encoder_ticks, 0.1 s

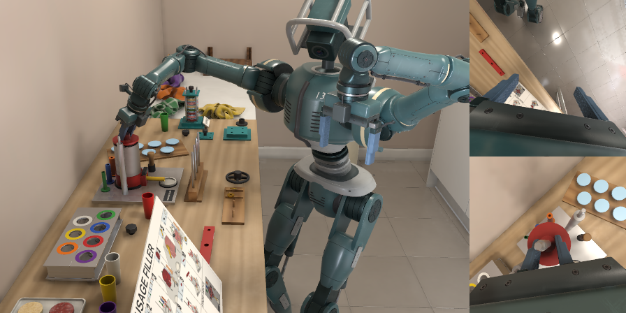R joints 117 62 -118 96 -106 93 105, 495 -458 200, 13 -48 -87, -96 -27 0, 29. L joints -21 129 43 92 -52 102 -152, 400 338 389, 0 0 -100, 0 100 0, 110. Torso joints 408. Base. Camera 1224 864 826, -61 -66 -43, -73 68 1
3381,2749,711,3135,837,3111,3241,29,1809,3516,2542,3097,1453,3214,321,110,408,0,0,2048

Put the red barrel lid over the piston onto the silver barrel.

3378,2748,711,3136,835,3110,3243,0,1809,3515,2542,3097,1453,3214,321,110,408,0,0,2048
